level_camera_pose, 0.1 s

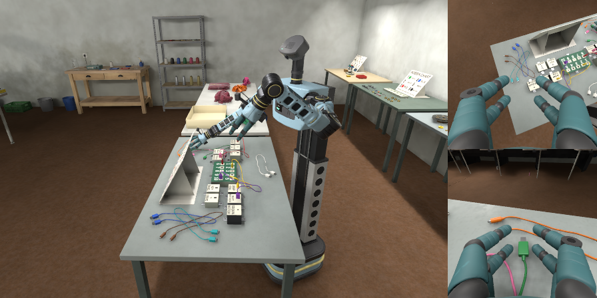R -271 841 1866, -87 45 -17, -19 0 98, 32, tips 19 -24 131, 19 24 131, -19 24 131, -19 -24 131. L 47 384 967, -51 83 22, 39 0 92, 40, tips 19 28 131, 19 -28 131, -19 -28 131, -19 28 131. Base. Camera 888, -1 43 90, 100 2 0
R432710717413545483481500598032t500500500i500500500m500500500r500500500 L512596492449583522539500592040t500500500i500500500m500500500r500500500 B500500500

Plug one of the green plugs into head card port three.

R432715716413546483481500598032i500501501m500501501
